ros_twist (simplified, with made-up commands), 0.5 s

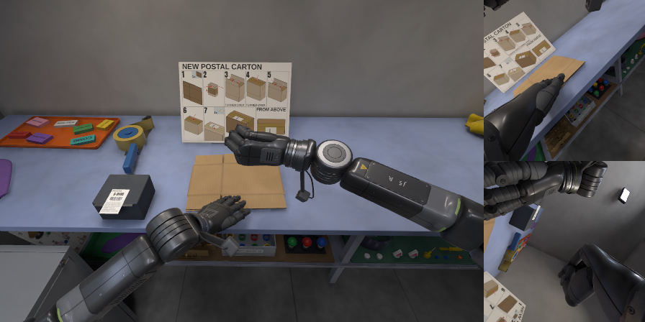R 563 1 1037, 85 52 -8, -51 85 14, 0, tips 21 44 80, 17 47 124, 6 43 74, -10 40 66, -22 39 60. L 440 21 816, 6 -19 -98, -91 39 -13, 28, tips 55 -104 74, 26 -141 101, 5 -153 102, -18 -145 98, -39 -121 88. Base. Head -2 37. Camera 112 -4 1360, 75 -2 -66, -3 -100 0

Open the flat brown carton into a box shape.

right_twist: {linear: {x: 0.067, y: -0.014, z: -0.089}, angular: {x: 0.56, y: 1.21, z: -0.53}}
right_gripper: {position: 0.000}
right_thumb: {thumb_x: 0.000, thumb_y: 0.000, thumb_z: 0.000}
right_index: {index_x: 0.000, index_y: 0.000, index_z: 0.000}
right_middle: {middle_x: 0.000, middle_y: 0.000, middle_z: 0.000}
right_ring: {ring_x: 0.000, ring_y: 0.000, ring_z: 0.000}
right_little: {little_x: 0.000, little_y: 0.000, little_z: 0.000}
left_twist: {linear: {x: -0.001, y: -0.003, z: -0.001}, angular: {x: 0.00, y: -0.01, z: -0.02}}
left_gripper: {position: 0.029}
left_thumb: {thumb_x: 0.000, thumb_y: 0.000, thumb_z: 0.000}
left_index: {index_x: 0.000, index_y: 0.000, index_z: 0.000}
left_middle: {middle_x: 0.000, middle_y: 0.000, middle_z: 0.000}
left_ring: {ring_x: 0.000, ring_y: 0.000, ring_z: 0.000}
left_little: {little_x: 0.000, little_y: 0.000, little_z: 0.000}
cmd_vel: {linear: {x: 0.000, y: 0.000}, angular: {z: 0.000}}
head: {pan: 0.00, tilt: 0.00}
